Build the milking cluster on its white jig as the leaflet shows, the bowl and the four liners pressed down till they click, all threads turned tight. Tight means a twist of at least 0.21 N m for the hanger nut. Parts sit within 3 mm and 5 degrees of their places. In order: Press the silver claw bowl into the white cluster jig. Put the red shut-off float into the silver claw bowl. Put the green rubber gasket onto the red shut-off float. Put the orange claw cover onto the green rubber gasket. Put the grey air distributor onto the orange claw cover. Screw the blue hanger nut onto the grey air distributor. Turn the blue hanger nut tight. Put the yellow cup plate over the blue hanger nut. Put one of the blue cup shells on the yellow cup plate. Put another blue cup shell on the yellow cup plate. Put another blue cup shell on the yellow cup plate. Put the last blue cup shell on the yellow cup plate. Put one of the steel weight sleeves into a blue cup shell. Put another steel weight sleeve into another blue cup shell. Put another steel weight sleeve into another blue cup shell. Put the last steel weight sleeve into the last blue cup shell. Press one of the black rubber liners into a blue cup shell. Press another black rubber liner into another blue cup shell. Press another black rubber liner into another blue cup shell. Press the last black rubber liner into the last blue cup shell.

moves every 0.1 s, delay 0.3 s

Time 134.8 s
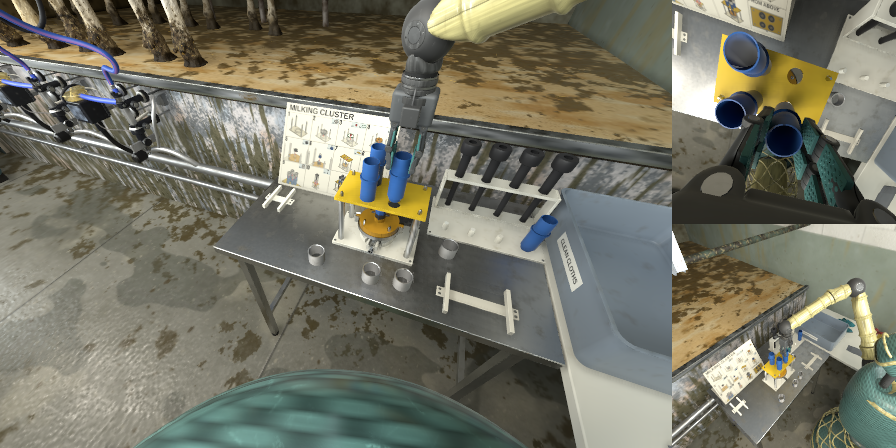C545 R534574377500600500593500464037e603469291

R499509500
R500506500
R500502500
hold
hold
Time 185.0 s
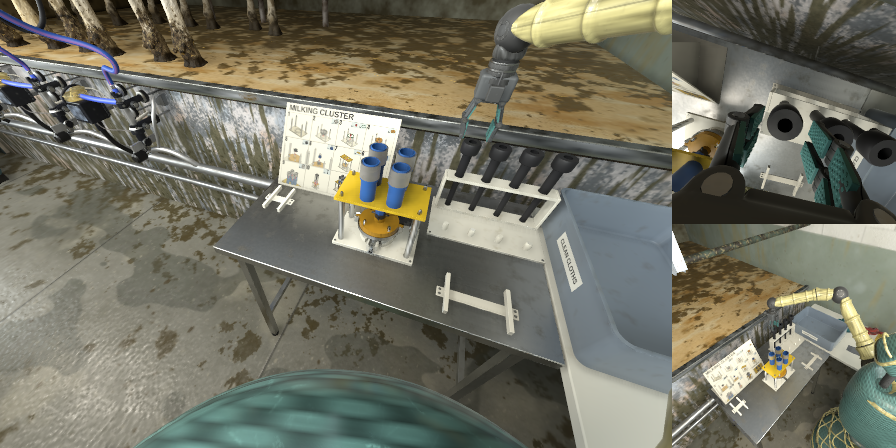C545 R596579424500600500593500464059e620495309

R500503500
R501509499
R501515499
R500520500
R499520500
R499517499e504507503
R500510499
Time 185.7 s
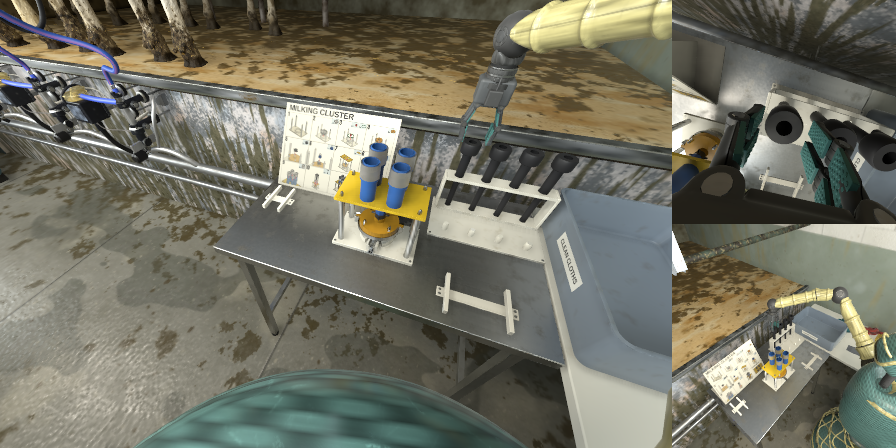C545 R597583424500600500593500464059e620496310

hold
R499500500
hold
hold
hold
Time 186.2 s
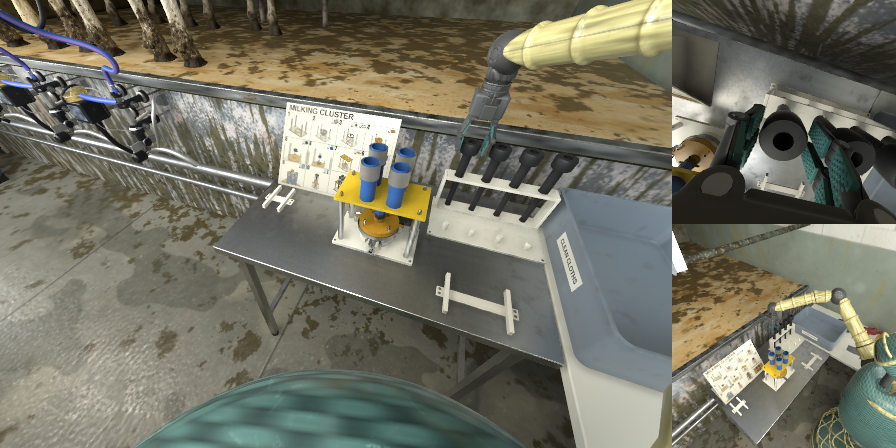C545 R597590424500600500593500464059e621498311

R500500500500500500467
hold
hold
hold
R499498500
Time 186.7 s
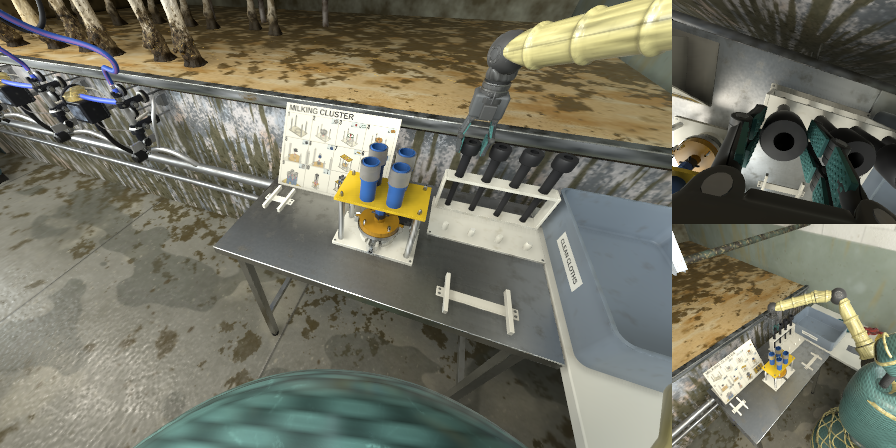C545 R597590424500600500593500464047e621498311

R499490500
R500479500
R499469500
R499464499e497491493
R499457500500500500490e496489492
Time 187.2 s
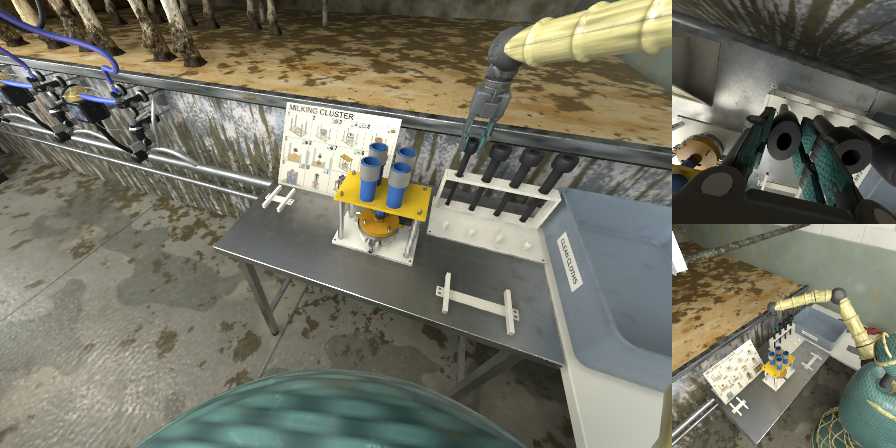C545 R597586424500600500593500464033e620497310

R500451500e494487492
R500445500e491485493
R498444499e490486494
R494444498e488485494
R488447495e487484493
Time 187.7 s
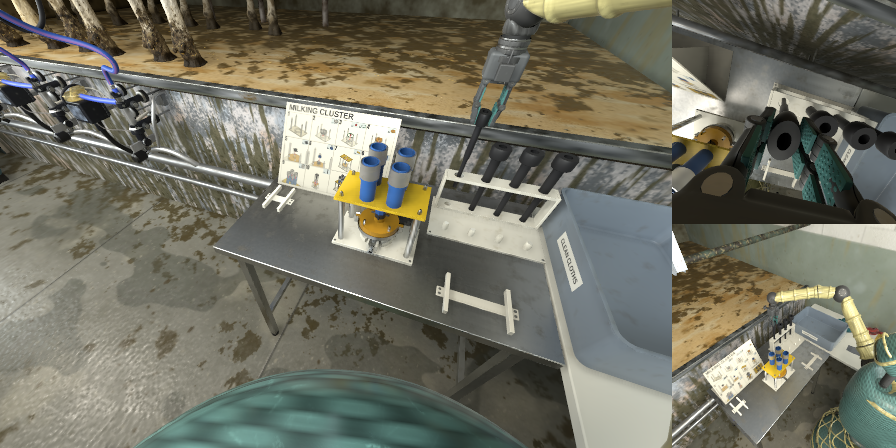C545 R597562424500600500593500464033e618490306

R480451490e486482491
R471455485e485480489
R464461481e485480487
R460465479e485480486
R458471478e485481486
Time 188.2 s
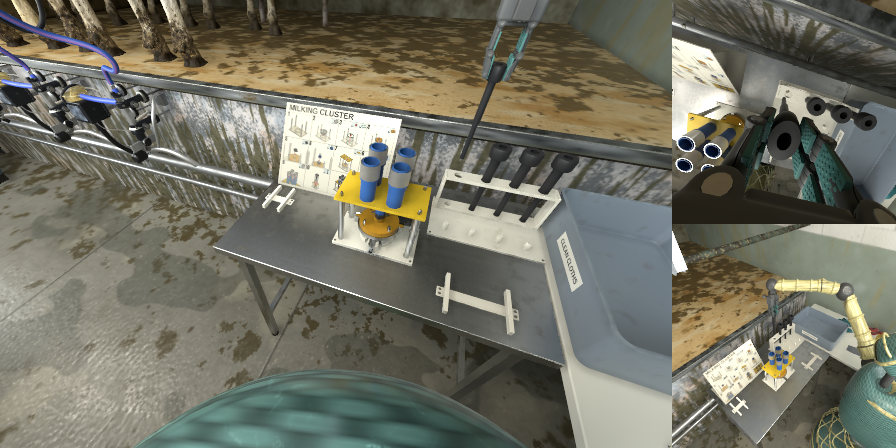C545 R589535420500600500593500464033e611481301

R456474478e484482486
R454477477e484483487
R453479476e483484487
R454481476e483484487
R453482475e482485488
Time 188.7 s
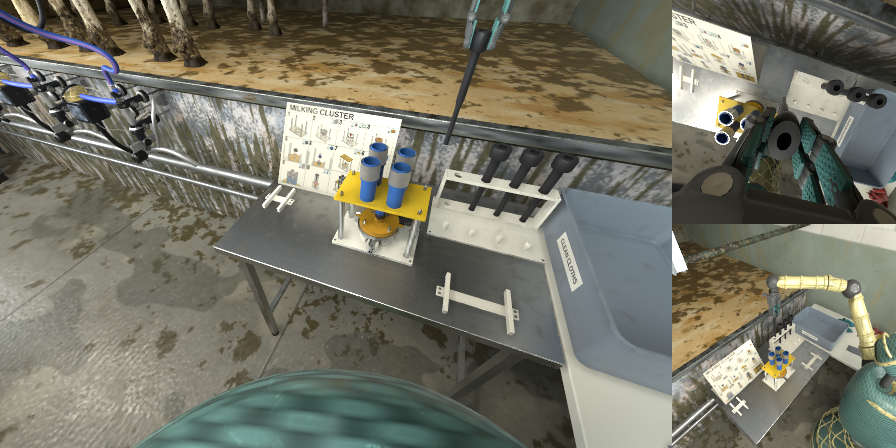C545 R566519408500600500593500464033e602471293

R452482475e481485488
R452485475e481486489
R452487475500500500500e480486489
R452491475e480488490
R453498476e481490491
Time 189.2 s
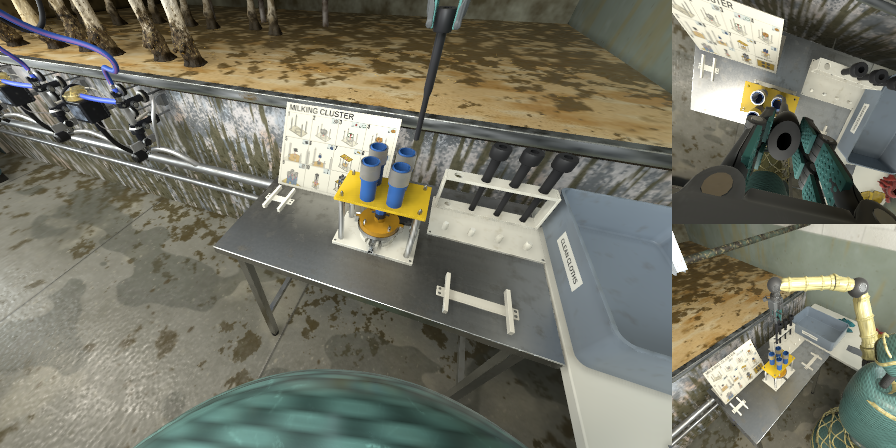C545 R540510395500600500593500464033e592462287

R457506478e483492493
R471513485e490495496
R486516492e498499499
R496512498
R500506500
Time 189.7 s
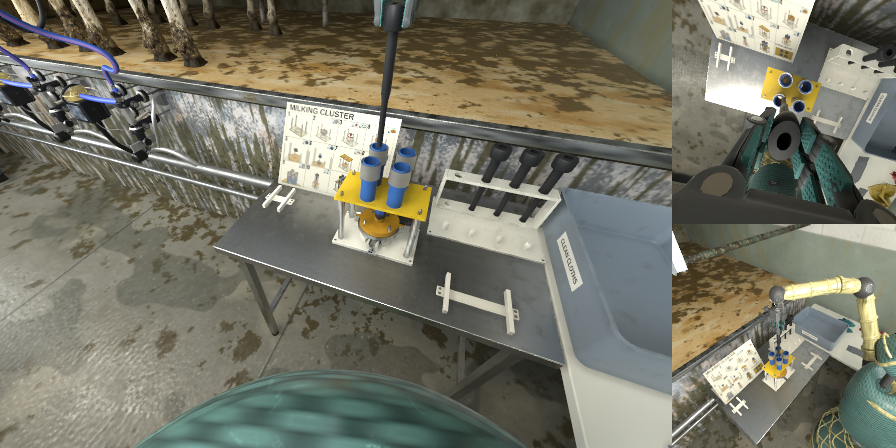C545 R518511384501600500593499464033e583457282

hold
hold
hold
hold
R501511500
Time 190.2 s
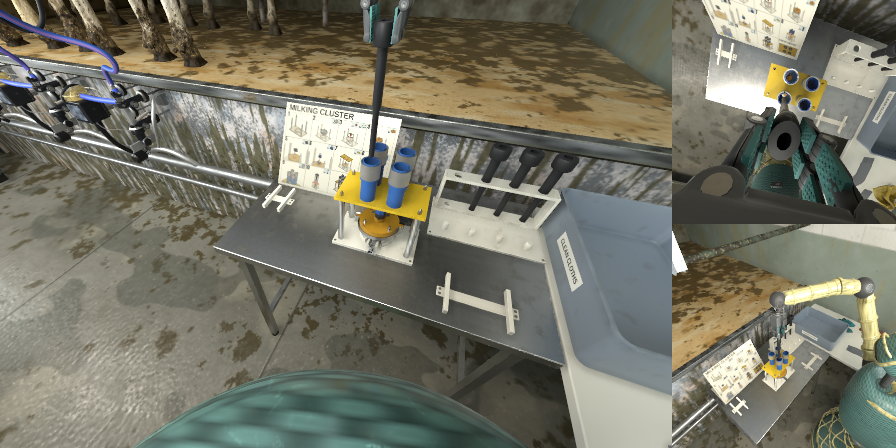C545 R517514383500600500593500464033e583457283

R501523499
R501536499
R500544500e508506508
R500546500e508507510
R500542500e505506509
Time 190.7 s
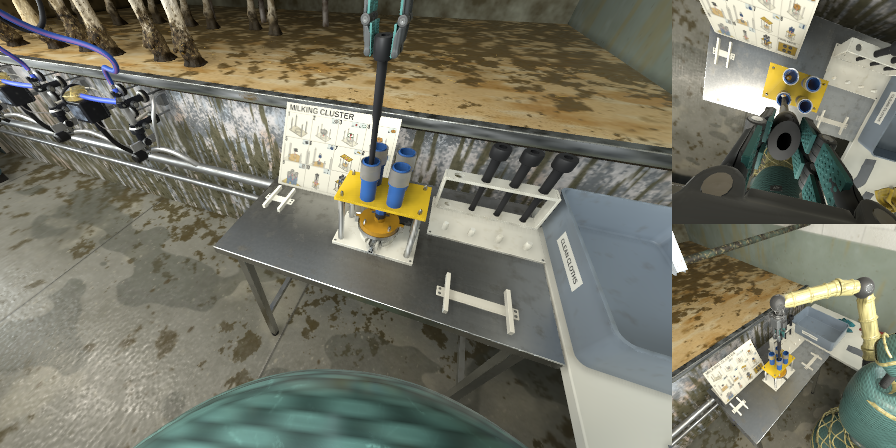C545 R517523383500600500593500464033e584458283

R500534499
R499527499
R499525499
R500527499
R500532500e503506510
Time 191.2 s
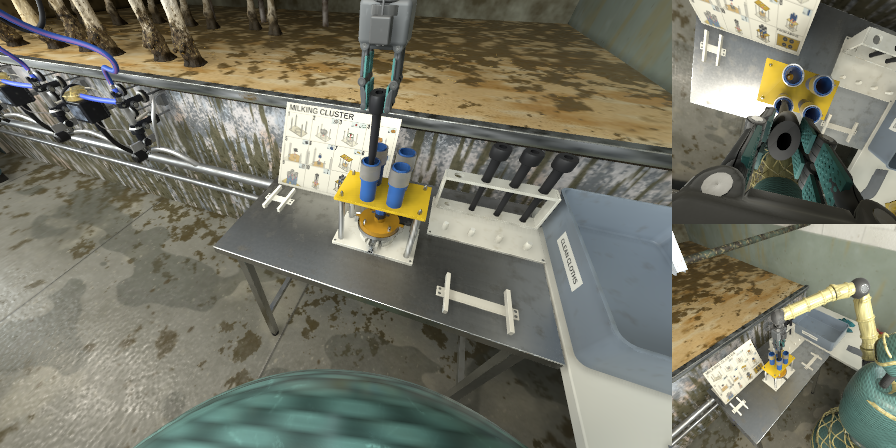C545 R517544383500600500593500464033e586461288

R500535500e503508512
R500532500
R500526500
R499518499
R499514499
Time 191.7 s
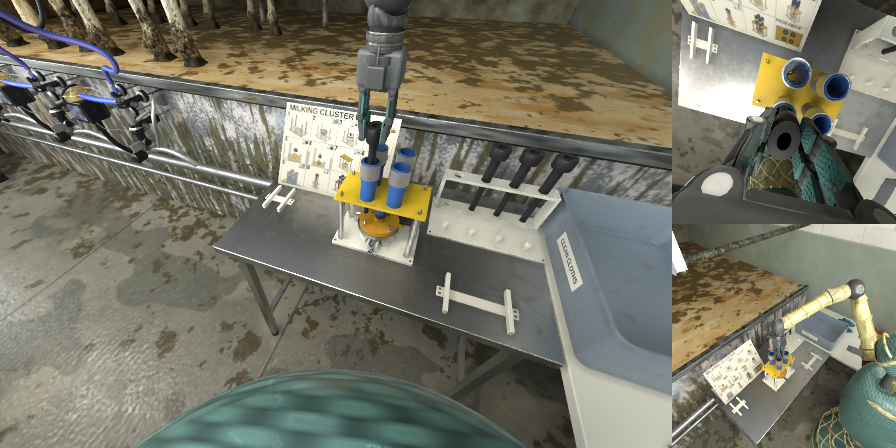C545 R517561383500600500593500464033e586463293

R500511500
R500509500
R500510499
R500512500500500500490
R500514500e502505507
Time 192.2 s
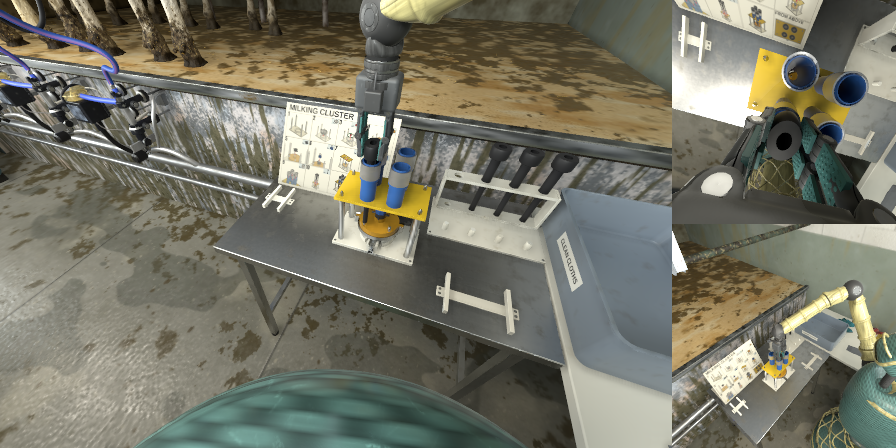C545 R517568383500600500593500464036e585464295

R500509500
R499511498
R499514499
hold
hold
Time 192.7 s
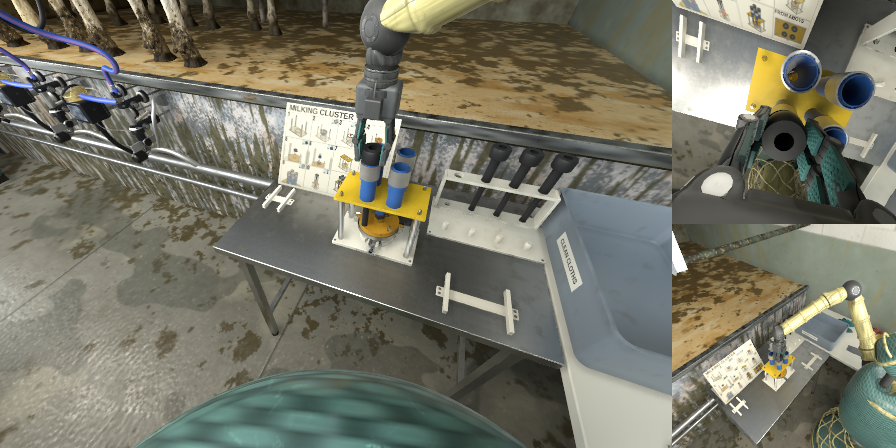C545 R517571384500600501593500464046e586466297

R499510499
R499506498
R499502498
R499498498
R499497498
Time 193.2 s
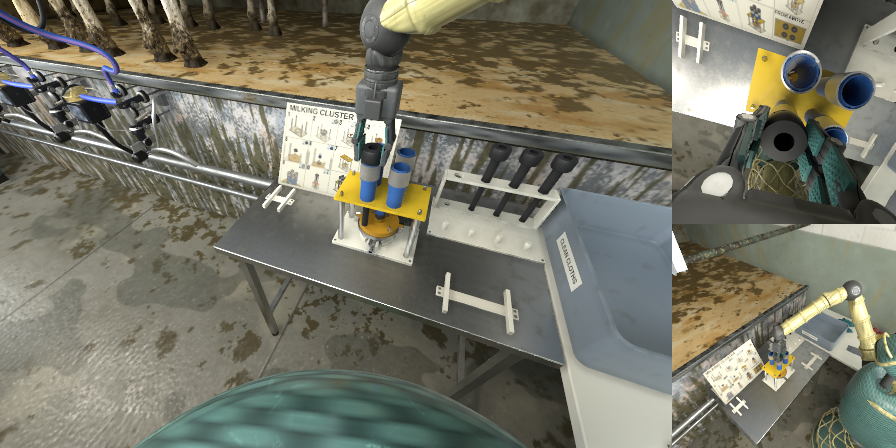C545 R517571383500600501593500464047e586465296

hold
R499498499
R499499499
hold
hold
R499499498499500500511
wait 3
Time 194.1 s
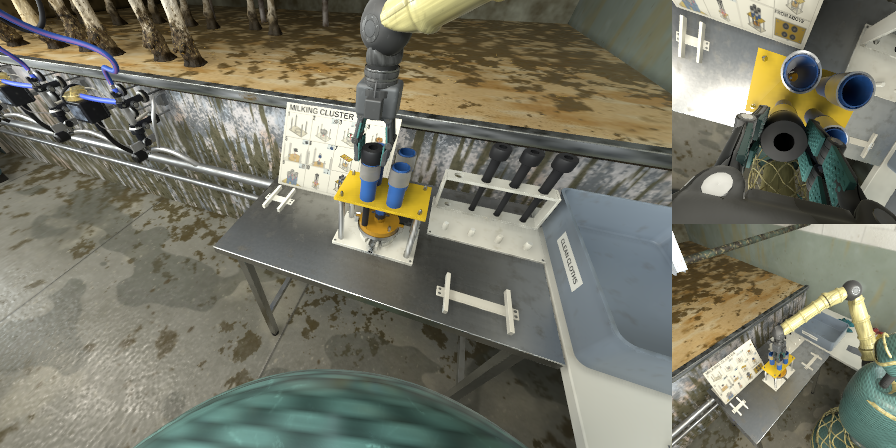C545 R517571383500600501593500464048e585465296

hold
hold
hold
R499489500
R501477501e504497492
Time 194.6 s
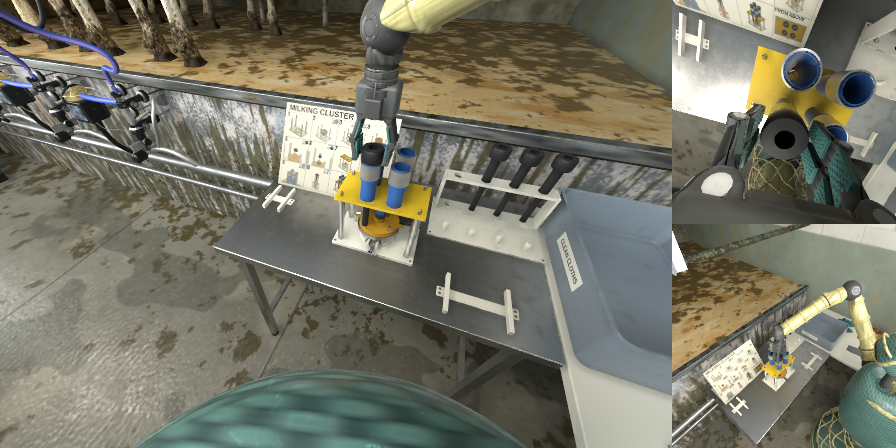C545 R517571383500600500593500464059e586465296

R510466504e510497489
R522464507e515498488
R536476513e522502492
R547492517e526508497
R552503519e528512500
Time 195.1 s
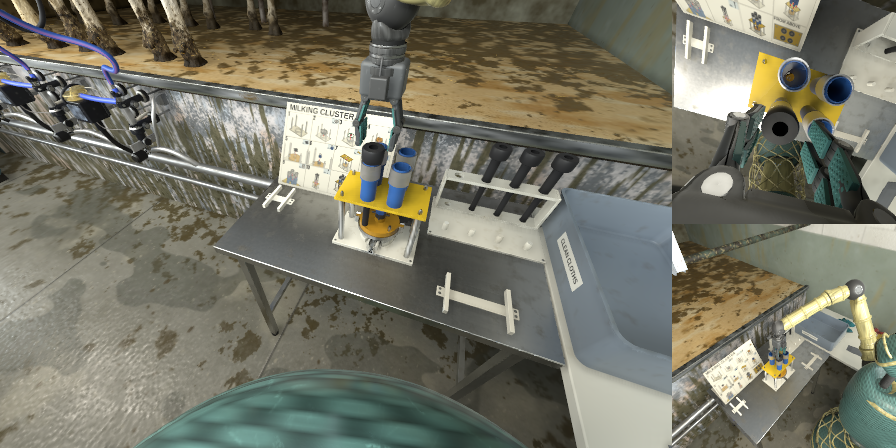C545 R522558385500600500593500464059e589464292

R552508519e527514501
R551511518e525514502
R550512518e524514503
R551513518e524515504
R551515518e523516504
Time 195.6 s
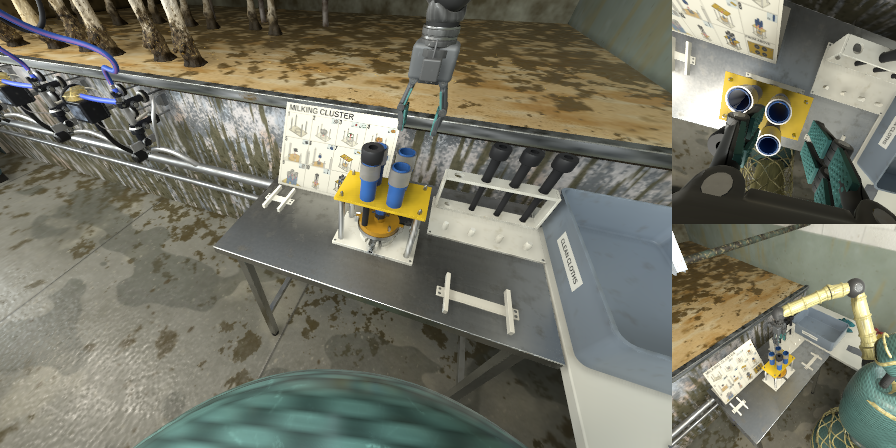C545 R548559394499600500593500464059e604470291

R550515518e521516504
R550515518e520517505
R550515518e519518506
R550516518e518518506
R550516518e517518507
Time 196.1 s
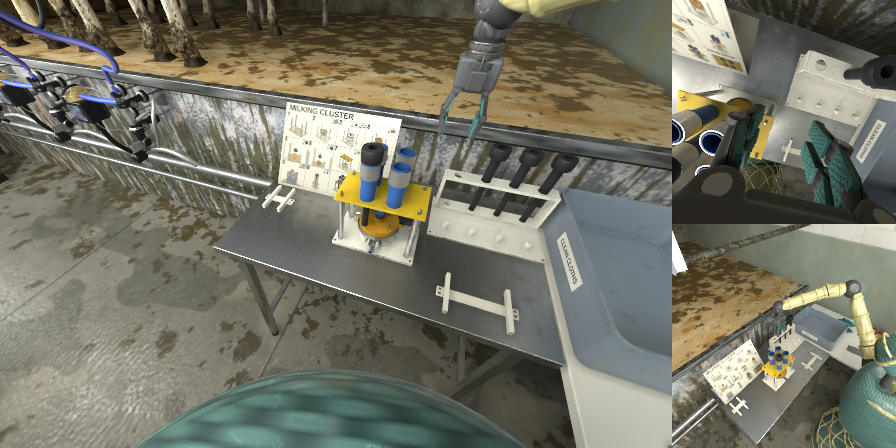C545 R576567403499600499593500464059e616479294

R549515518e515519508
R548515517e514519508
R546514516e512518508
R535510513e509514507
R523507509
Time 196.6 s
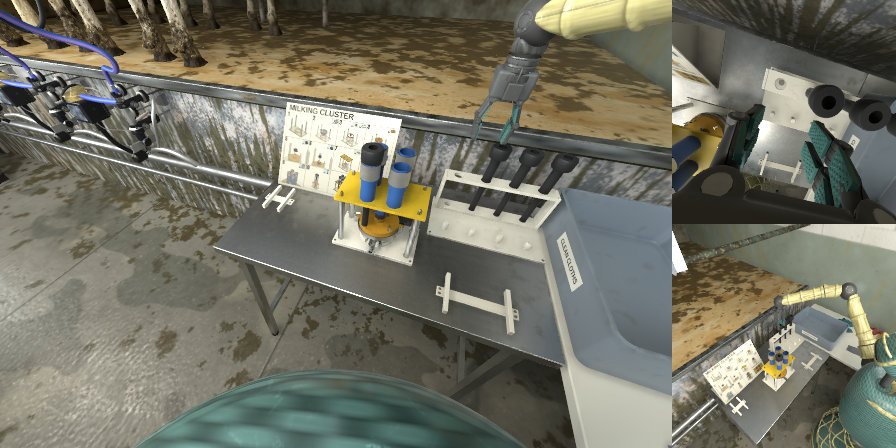C545 R603575412499600499593500464059e626490298

R511503504
R503500501
hold
hold
R499500500
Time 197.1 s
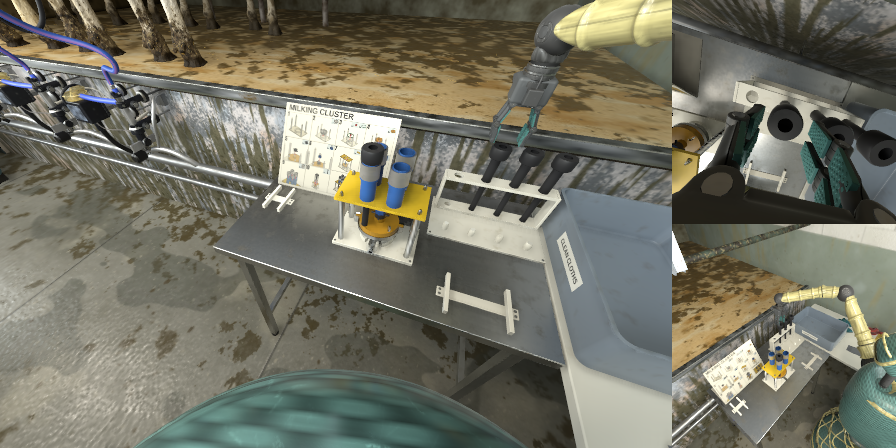C545 R615579416500600500593500463059e628494300

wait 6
R499506500
R500513499
R500519499
R500520500
R500518500
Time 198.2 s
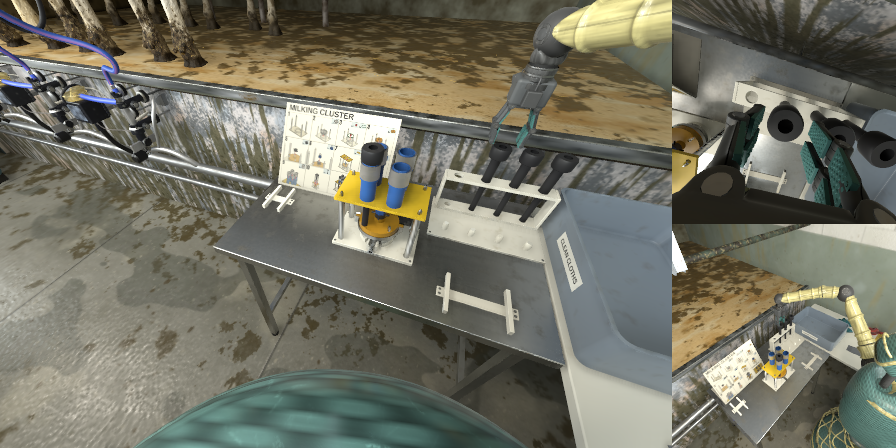C545 R615581416500600500593500464059e629495300

R499513500e504506502
R499507499
hold
hold
hold
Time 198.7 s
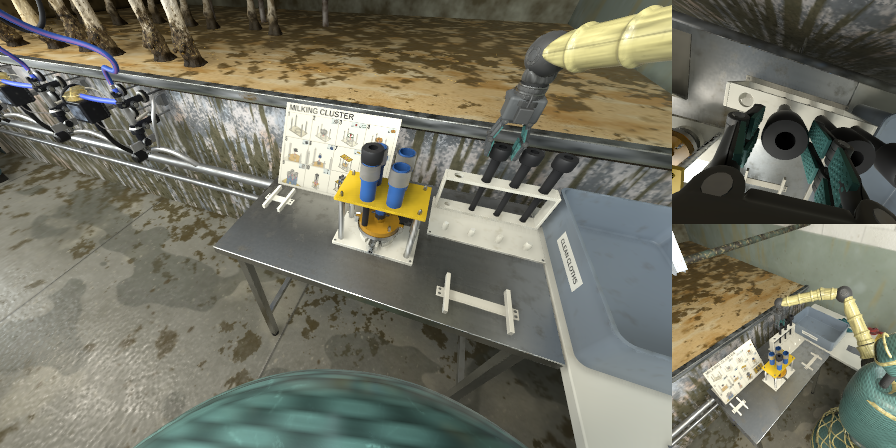C545 R615590416500600500593500464059e630498302

R500499500500500500467
hold
R499500500
hold
R499495500
R500486500
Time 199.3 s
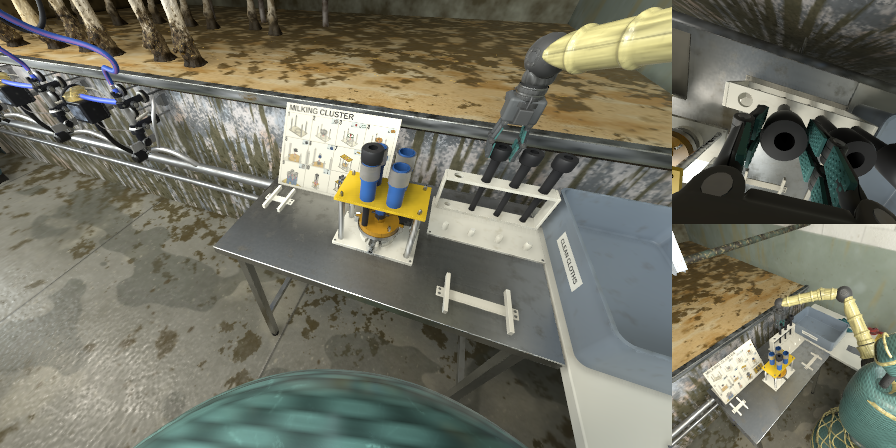C545 R615590416500600500593500463045e630498302

R500475500
R499468499
R498461500e496490493
R499454501500500500490e495489493
R500449500e493487493
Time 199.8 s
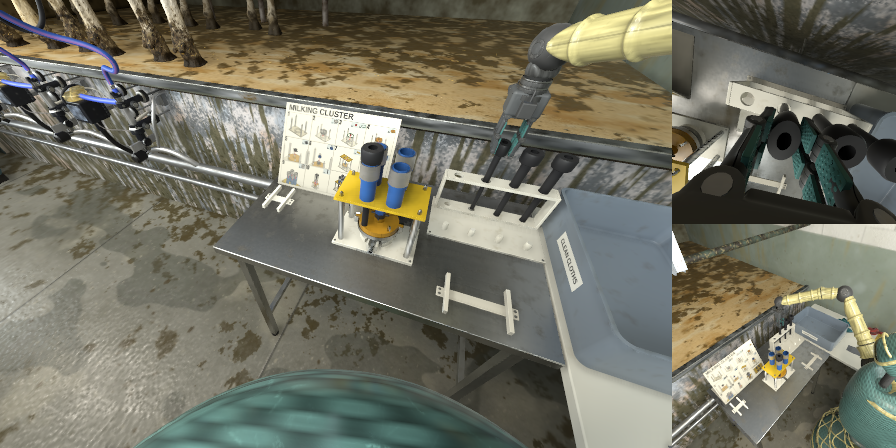C545 R615583416500600500593500463033e628495300

R499445500e490486494
R496445499e489486495
R493446497e488485494
R486450493e487483492
R476454488e486481489
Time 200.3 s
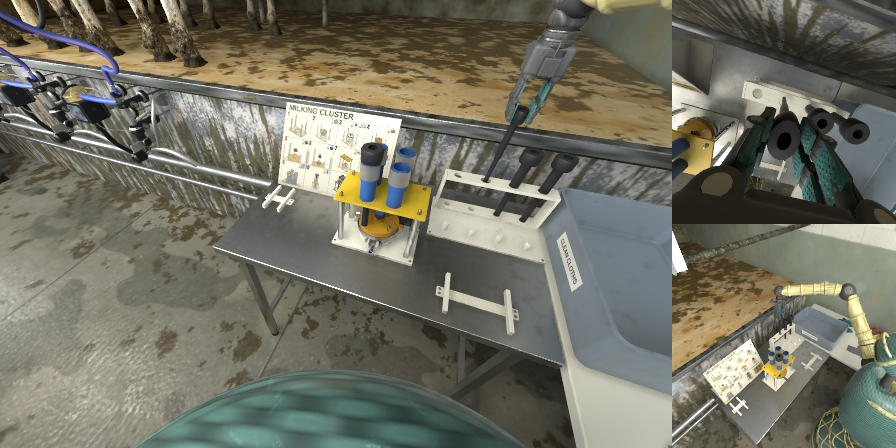C545 R615557416500600500593500464033e624488296

R467459483e486480487
R461465481e487480485
R458472479e487481485
R457477478e487482485
R455480477e487483485
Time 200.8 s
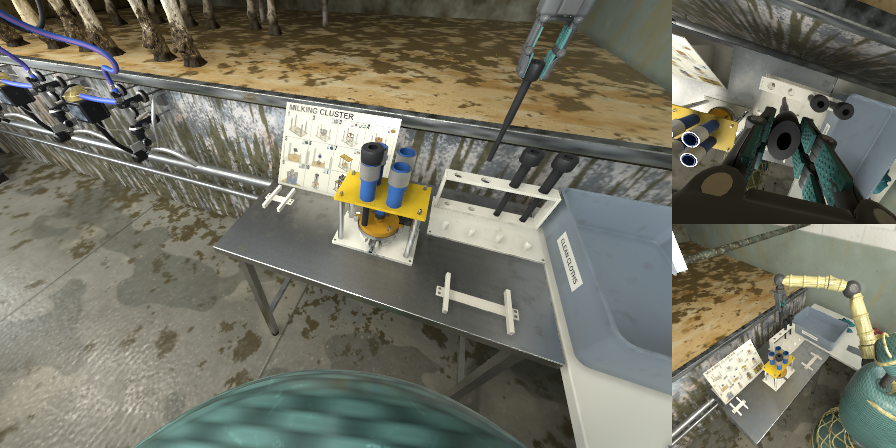C545 R603532411500600500593500464033e617478290

R453481476e486483485
R452484476e486484486
R452486476e485485487
R452487477e484485487
R453487476e483486488
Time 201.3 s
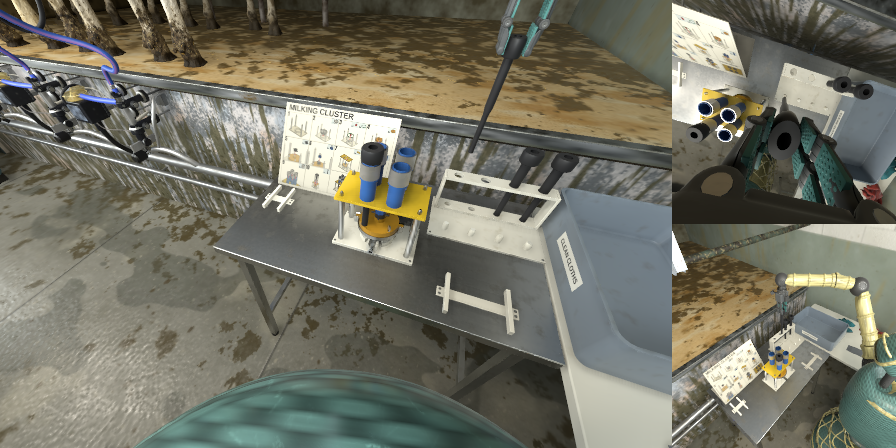C545 R580521399500600500593500464033e610468282

R452488476e482486488
R452489476e482487489
R452491476e481487490
R453494477e482488491
R462499481e485491493
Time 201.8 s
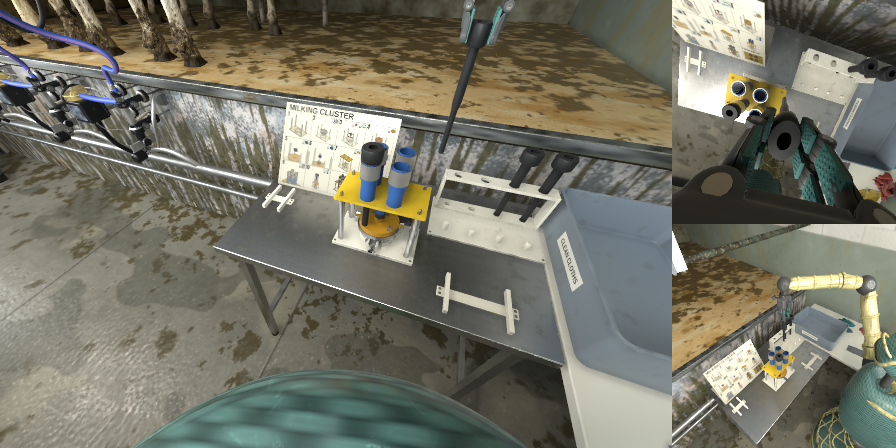C545 R554514386500600500593500464033e600460275

R474504487e491495496
R486507493
R494504497
hold
hold
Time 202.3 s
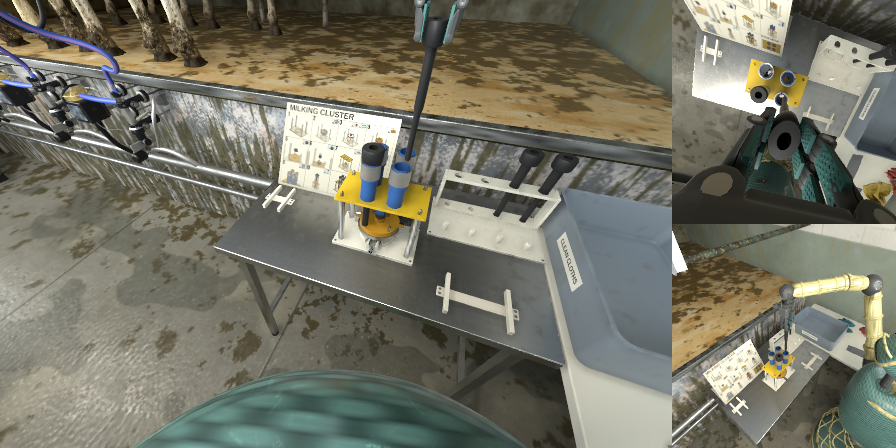C545 R534514377500600500593500464032e594456272

hold
hold
R500500500
hold
R500500500
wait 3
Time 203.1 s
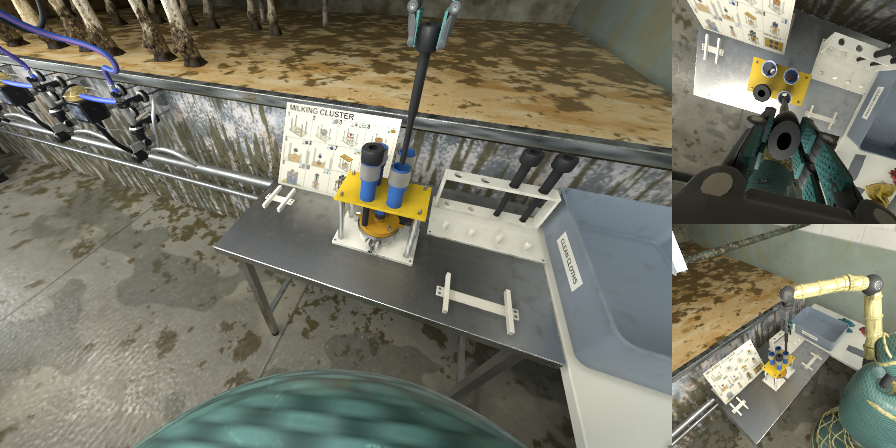C545 R533515376500600500593500464032e593456272

R501511500
R502523501
R502537501e507505506
R501544500e507506508
R500546500e506506509
R499541500e504505509
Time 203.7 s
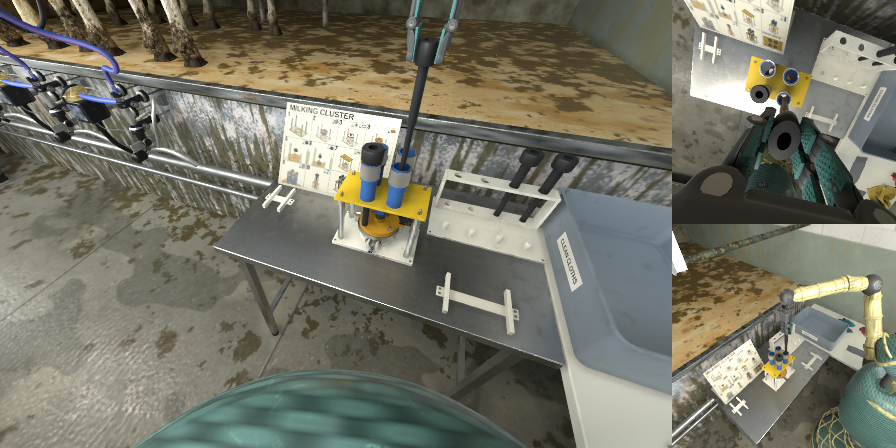C545 R534524377500600500593500464032e595457273

R499533499e503504508
R500526499e502504506
R500525499500500500490e502504507
R499528500e501504508
R499532500e501504510
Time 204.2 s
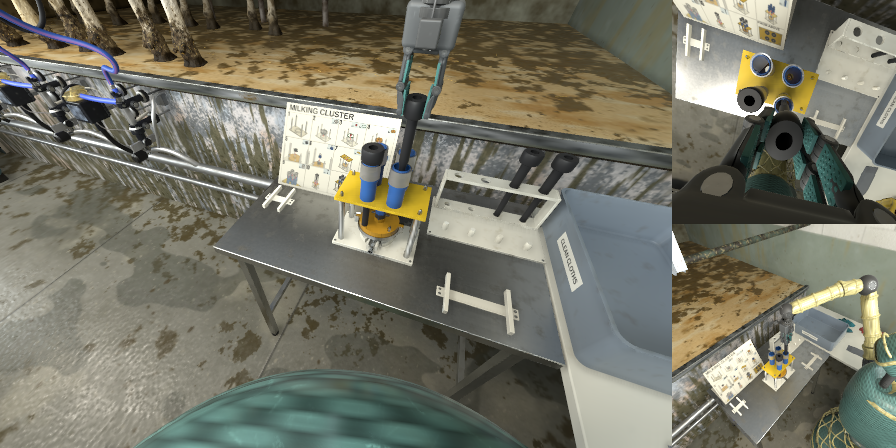C545 R534543376500600500593500464037e597459277

R500535500e500505511
R500531500e500505510
R500526499e500505509
R500518499
R499514499
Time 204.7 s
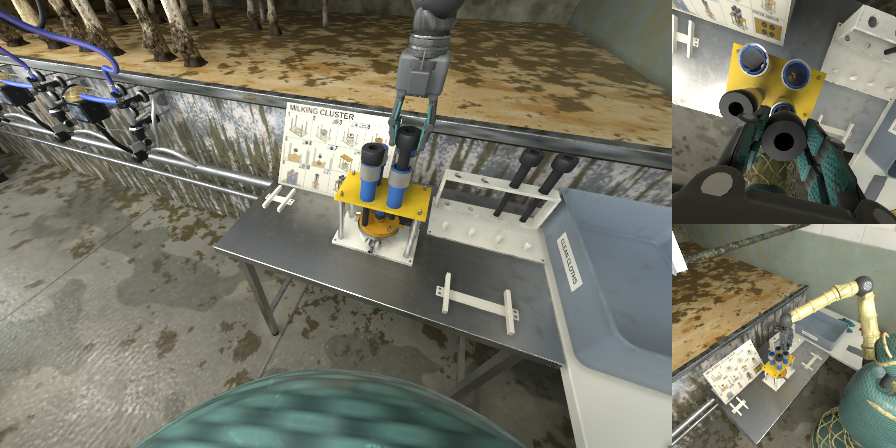C545 R534562377500600500593500463046e597462283

R499511500
R500509500
R500507500
R500506499
R499507499
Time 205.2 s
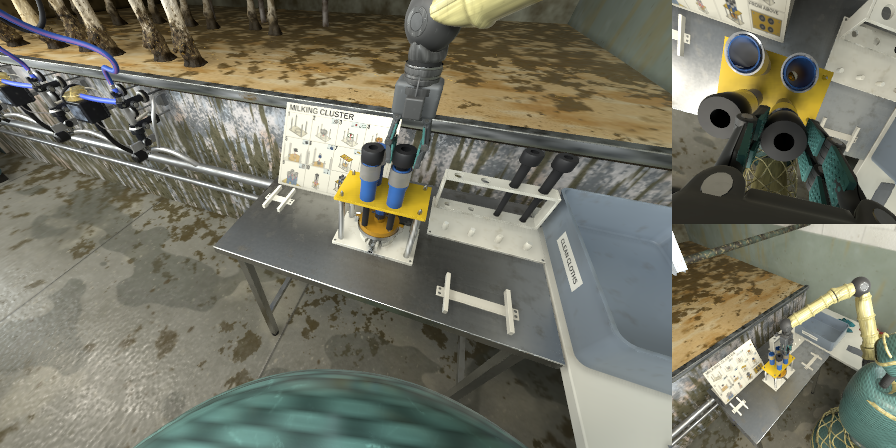C545 R534569377500600500593500464048e597463286

R499508499
R500512500
R500514501
R500514500
R500514499
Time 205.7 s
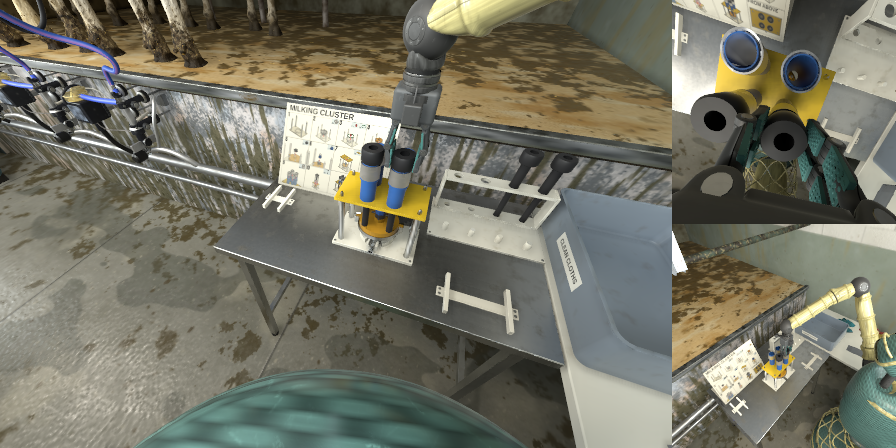C545 R534571377500600500593500464048e596463287

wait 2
R500510499
R500506499e503503502
R500502499
R500499499
R500497499
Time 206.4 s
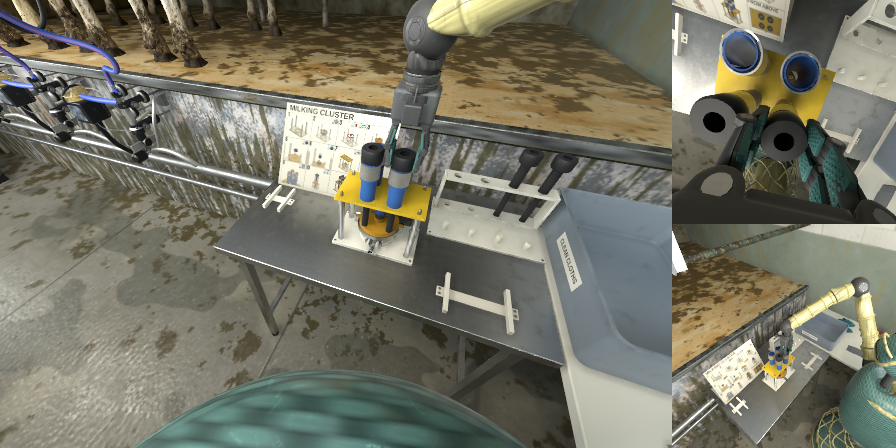C545 R534571377500600500593500464048e596464286

hold
R499498499
R499499499
hold
hold
R500500499500500500511
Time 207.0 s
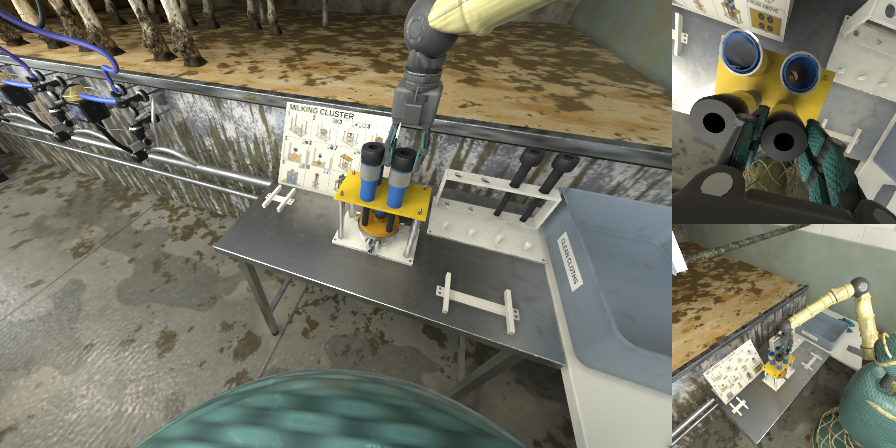C545 R534571377500600500593500464048e596464286

hold
hold
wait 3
R499488500
R501475500
R510465503e509497488
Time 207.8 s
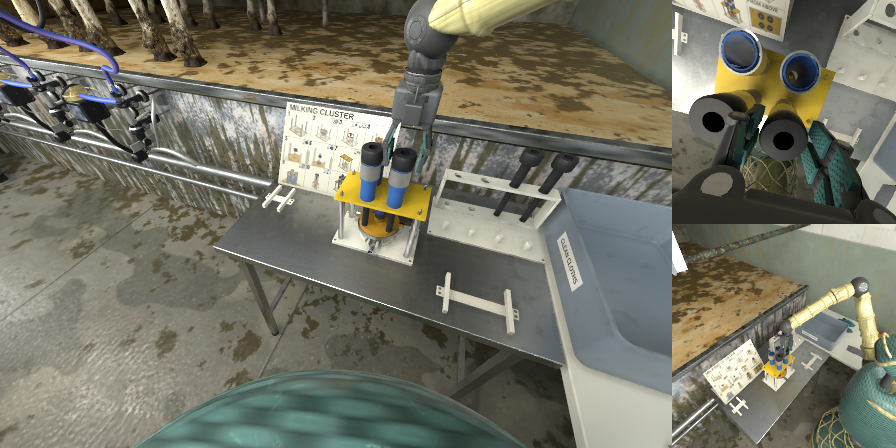C545 R534571377500600500593500464059e597464286

R522465507e516501489
R537478513e521506492
R548493517e524511497
R552503519e526514501
R552507518e525514502
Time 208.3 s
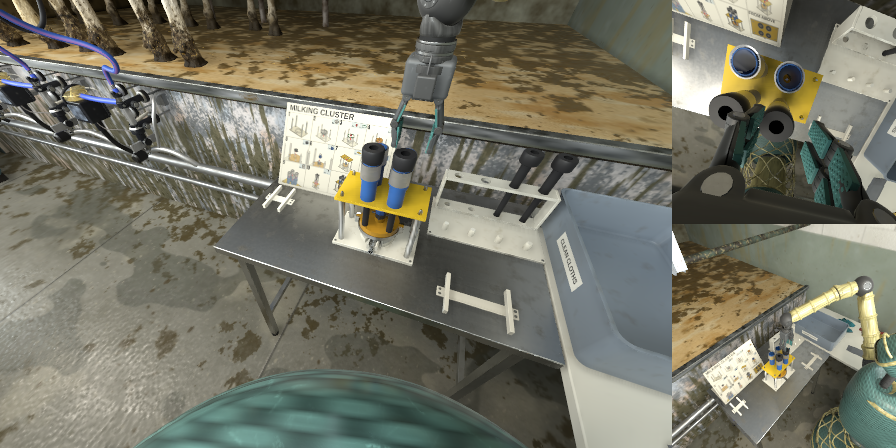C545 R541557379500600500593500464059e603464280

R552511518e523515503
R552513518e522516504
R552514518e522517505
R551515518e520517506
R550516517e519518506
